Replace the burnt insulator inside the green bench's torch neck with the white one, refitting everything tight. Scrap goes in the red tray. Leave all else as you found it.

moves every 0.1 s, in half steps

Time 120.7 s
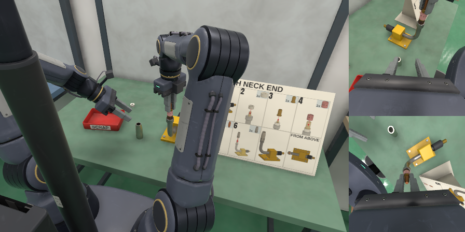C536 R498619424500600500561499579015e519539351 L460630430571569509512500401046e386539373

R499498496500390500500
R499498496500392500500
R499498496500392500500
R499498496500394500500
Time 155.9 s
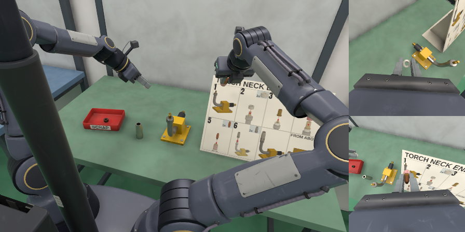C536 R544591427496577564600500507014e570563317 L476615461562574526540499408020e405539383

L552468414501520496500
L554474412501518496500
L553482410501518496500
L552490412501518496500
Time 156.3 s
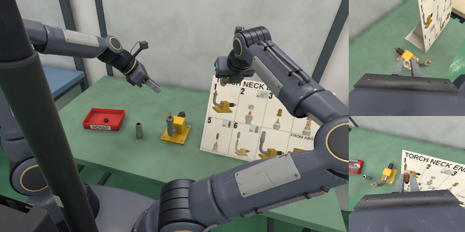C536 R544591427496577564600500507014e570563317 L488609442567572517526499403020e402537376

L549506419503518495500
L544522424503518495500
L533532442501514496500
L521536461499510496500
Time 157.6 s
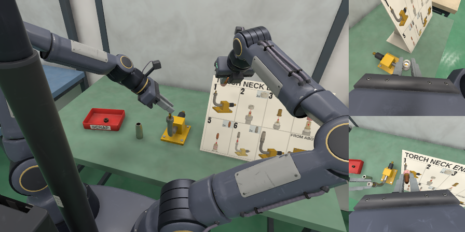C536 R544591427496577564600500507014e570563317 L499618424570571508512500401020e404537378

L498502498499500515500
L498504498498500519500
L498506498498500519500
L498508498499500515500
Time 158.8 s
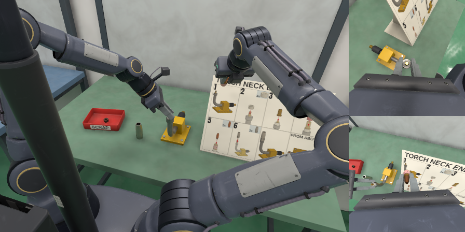C536 R544591427496577564600500507014e570563317 L499626424559581507512500401020e413537378

hold
hold
L498498498500500500516
hold
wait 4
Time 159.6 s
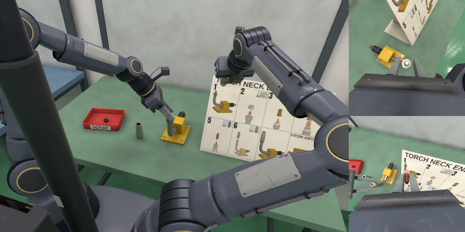C536 R544591427496577564600500507014e570563317 L499626424559581507512500401036e413537378

L496494499500500500520
L489488498
R491498498498498500500 L479476496
R481502498496496499500 L467462496
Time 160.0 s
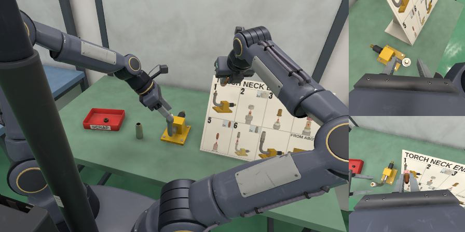C536 R543591427495577563600500508014e570563317 L497623424559581507511500401056e410537376

R467508496489492494500 L449452502500500498500
R448514494480484492500 L433450509501500496500
R434518495476480491500 L420468518501500496500
R428522496474478491500 L412488528501500494500
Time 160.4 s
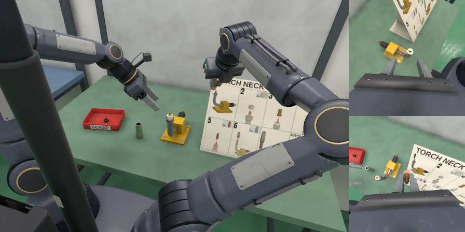C536 R533594426493585552598497518014e567559325 L484614426561579507512500401056e397536371

R428522496474478491500 L415512533501500494500
R427522494474478491500 L418534537501500494500
R431522493474478491500 L429554533499500494500
R429524494474478491500 L440572528499500496500
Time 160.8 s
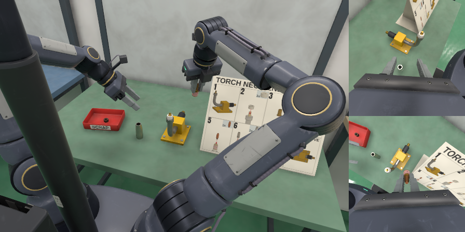C536 R518600425493594532593495536014e563558341 L466621434565576507512500401056e392537371

R431526493474478491500 L456580523501500496500
R433528493474478491500 L469584516503500493500
R440530494476480491500 L480572510
R447532492478482490500 L489552504
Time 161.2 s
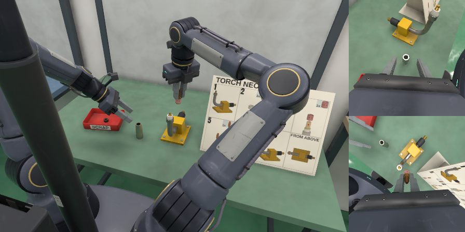C536 R503606424496599512586497551014e557560359 L459638438567573508512500401056e396540382

R460534494480484494500 L496530499
R476532495487488496500 L499510496500500498500
R489526496493494497500
R495518497 L500498498
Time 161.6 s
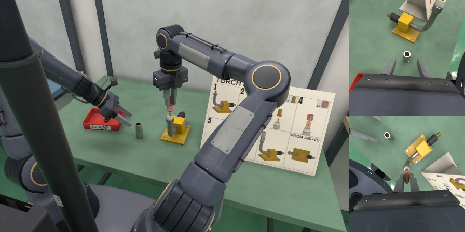C536 R497614424500600500581500559014e553564369 L458642438568573508512500401056e397541385

R498508498
hold
hold
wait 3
R502498498
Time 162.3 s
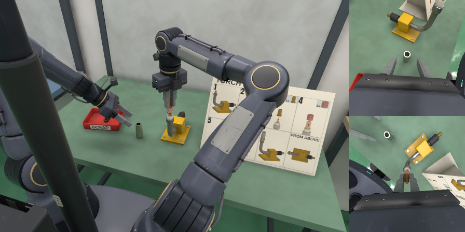C536 R497615424500600500581500559014e553564369 L458642438568573508512500401056e397541385

hold
R501498496
hold
hold
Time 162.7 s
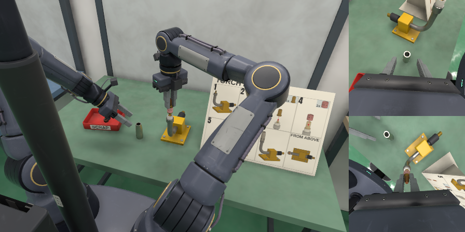C536 R498615423500600500581500559014e553564369 L458642438568573508512500401056e397541385

R500502498
R500504500
R500508498
R500510498
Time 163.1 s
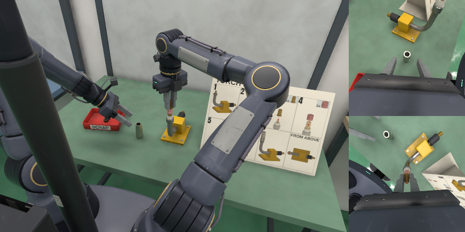C536 R497616424500600500581500559014e553564369 L458642438568573508512500401056e397541385

R502508498
R502506498
Re504510507
hold
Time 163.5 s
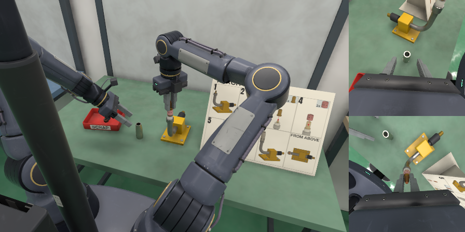C536 R498617424500600500581500559014e554565370 L458642438568573508512500401056e397541385

hold
R500500498498544500500
R500500498498590500500
R500500498500608500500
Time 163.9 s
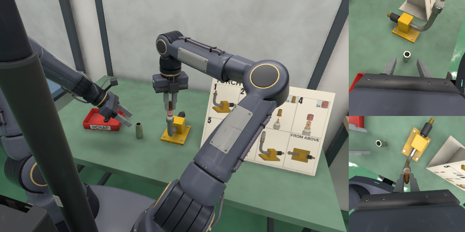C536 R497618424500600500598500519014e552563368 L458642438568573508512500401056e397541385

R502500498500608500500
R502500498500606500500
R502500498500604500500e483480487
R502500498500608498500
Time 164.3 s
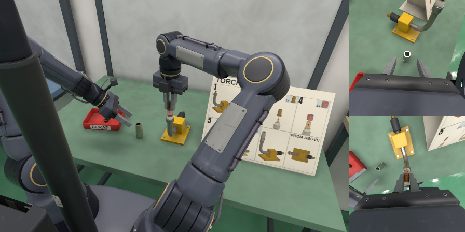C536 R497618424499600500581500442014e548557364 L458642438568573508512500401056e397541385

R502500498500608498500
R504500497500608498500
R504500497500606498500
R504500497500606498500
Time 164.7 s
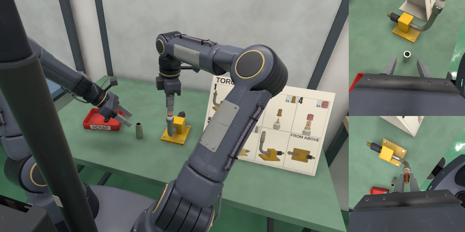C536 R497618424500600500513500401014e544552360 L458642438568573508512500401056e397541385

R504500497500608498500e484488493
R503500495500608498500
R503500495500606500500
R503500495498606500500
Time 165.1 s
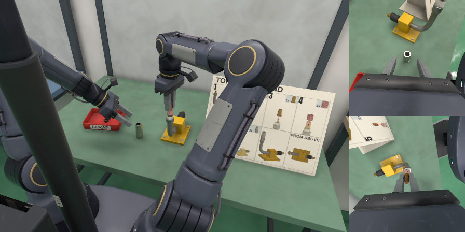C536 R497618424500600501437500423014e540548358 L458642438568573508512500401056e397541385

R503500495498604500500
R503500495498608498500
R503500493498608498500
R503500493498608500500
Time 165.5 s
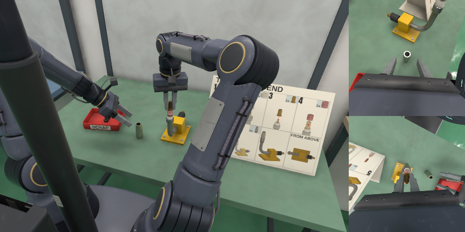C536 R497618424500600500400500494014e535546356 L458642438568573508512500401056e397541385

R503500493498604500500
R501500494498606500500e487494498
R501500494498606500500
R501500494498606500500
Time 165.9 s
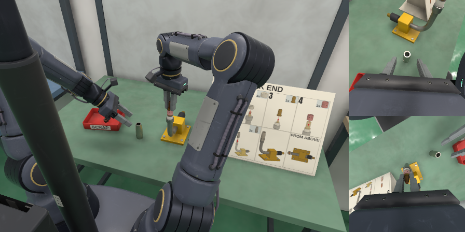C536 R498618424500600500427500568014e532544355 L458642438568573508512500401056e397541385

R501500494500606500500
R501500494500606500500
R499500494498608500500
R499500496498608500500
